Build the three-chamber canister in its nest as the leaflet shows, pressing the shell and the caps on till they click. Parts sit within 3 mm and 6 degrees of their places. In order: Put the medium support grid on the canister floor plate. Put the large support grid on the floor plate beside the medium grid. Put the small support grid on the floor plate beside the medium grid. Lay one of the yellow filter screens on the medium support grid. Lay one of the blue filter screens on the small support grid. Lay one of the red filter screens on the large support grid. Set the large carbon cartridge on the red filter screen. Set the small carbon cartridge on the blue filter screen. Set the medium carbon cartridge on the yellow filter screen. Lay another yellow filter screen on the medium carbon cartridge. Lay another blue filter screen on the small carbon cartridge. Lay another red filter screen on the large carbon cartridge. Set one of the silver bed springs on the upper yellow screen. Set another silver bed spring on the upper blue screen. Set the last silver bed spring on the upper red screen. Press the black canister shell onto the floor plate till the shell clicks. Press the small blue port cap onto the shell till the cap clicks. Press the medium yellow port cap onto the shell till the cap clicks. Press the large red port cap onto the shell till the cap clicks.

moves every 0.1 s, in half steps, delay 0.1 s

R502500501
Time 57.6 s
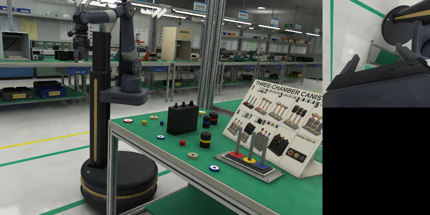C514 R392531621500600501518499598110e442452685

B499498500
B497494500
B494489500
B491483500
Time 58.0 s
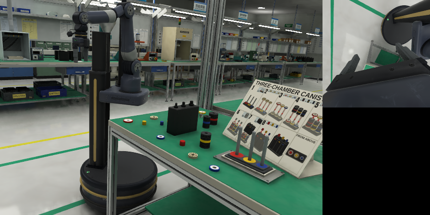C514 R390531619500600500518499598110e440452682

B488478500
B485472500
B482467500
B480462500
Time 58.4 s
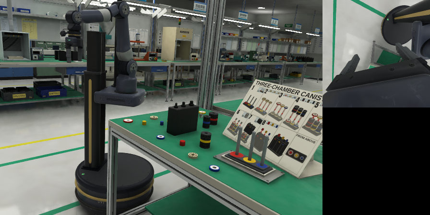C514 R383531610500600500518499598110e435452676

B478458500
B475454500
B473450500
B471446500
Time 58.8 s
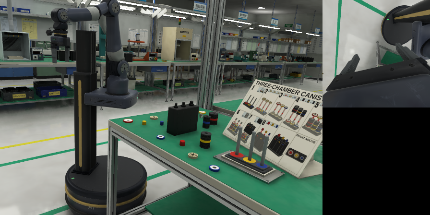C514 R370531594500600500518500598110e422452660

B470444500
B469441500
B468439500
B466437500
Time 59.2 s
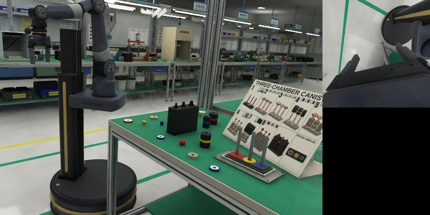C514 R352531572500600501518499598110e405452638

B465436500
B465435500
B465434500
B466435500
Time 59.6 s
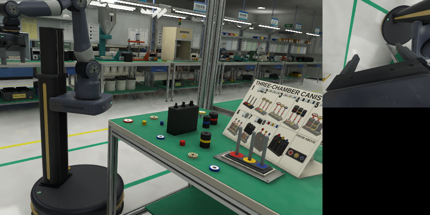C514 R332531547500600501518499598110e385452614

B467437500
B467438500
B467439501
B468442501
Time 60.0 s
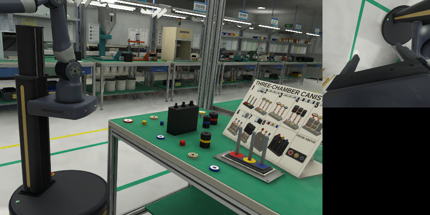C514 R313531522500600501518499598110e366452589

B471446500
B473449499
B474452500
R502498501 B476455500
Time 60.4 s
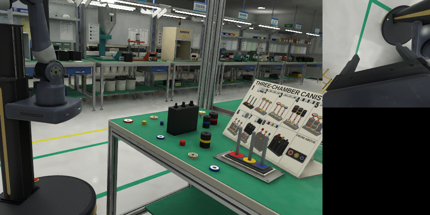C514 R297531502500600501518499598110e349452568

B478459500
B481465500
B484470500
B487475500
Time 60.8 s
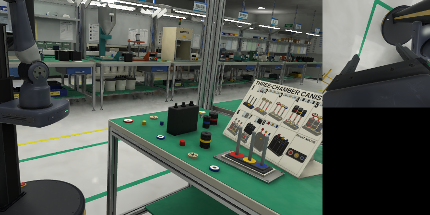C514 R284531486500600501518499598110e336452552

B490480500
B492485500
B495491500
hold
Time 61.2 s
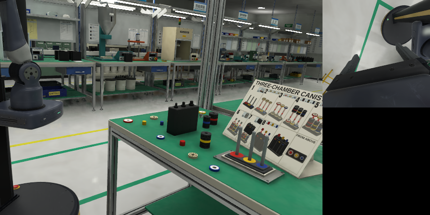C514 R279531479500600501518499598110e330452544

B502497503
B506493507
B511487512
B515481517
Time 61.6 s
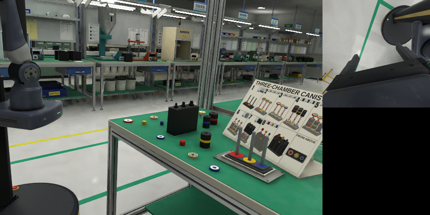C514 R281531477500600500517500599110e330452542

B519477522
B523473526
B527468531
B530464535
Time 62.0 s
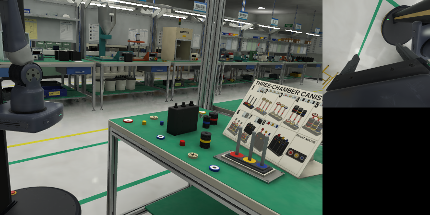C514 R294531462500600500510499600110e337452531

B534460538
B537457541
B540454544
B542451547
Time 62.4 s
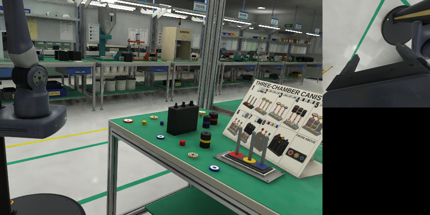C514 R318531439500600501498499600110e352452514

B544449549
B546447552
B548446553
B548446553
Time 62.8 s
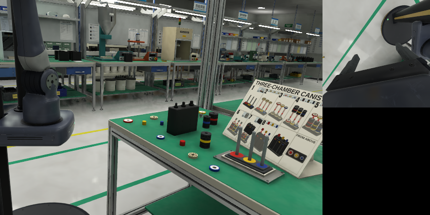C514 R352531413500600501483499598110e374452493

B548446553
B548445553
B547445553
B546447552
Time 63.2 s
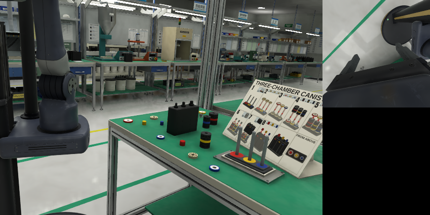C514 R393531393500600501467499594110e402452475

B545448551
B545449549
B542452546
B540454545
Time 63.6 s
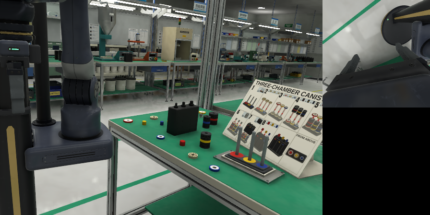C514 R438531379500600501452499588110e437452460

B537457542
B534461538
B529465533
B526469530
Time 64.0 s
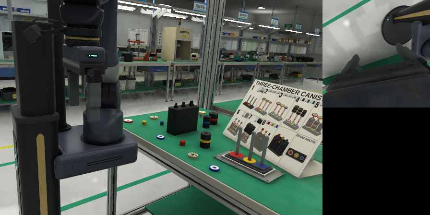C514 R467531374500600501443499582110e455452455

B523473526
B519477522
B514482517
B510487512
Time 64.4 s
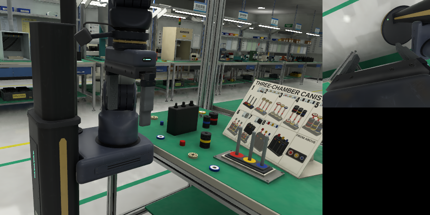C514 R488531373500600501437499578110e471452452

B506493507
hold
hold
hold
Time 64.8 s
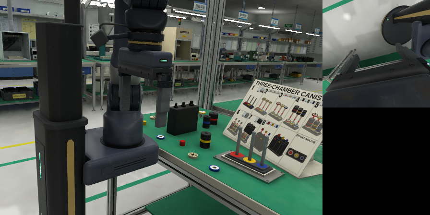C514 R493531372500600501436499576110e476452452

hold
hold
R506498513498500501460
R513498529498500501460
R524496551498500501460
